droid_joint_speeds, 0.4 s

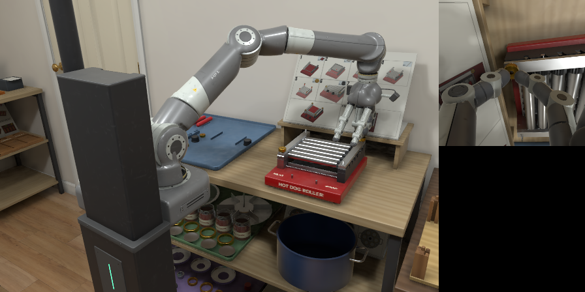R joints 4 54 -55 64 16 96 105, 657 -352 138, 6 1 -100, -99 12 -6, 6, tips 0 -15 176, 30 125 157, 0 14 178, -30 125 157. Torso joints 696. Base. Camera -592 -725 620, 72 58 -39, 61 -79 -5

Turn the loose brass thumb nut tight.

[0.21, -0.17, 0.51, -0.02, -0.35, -0.18, -1.88, 0.96, 0.000, 0.000, 0.000, 0.000, 0.000, 0.000, 0.000, 0.000, 0.000, 0.000, 0.000, 0.000, 0.000, 0.000, 0.000, 0.000]
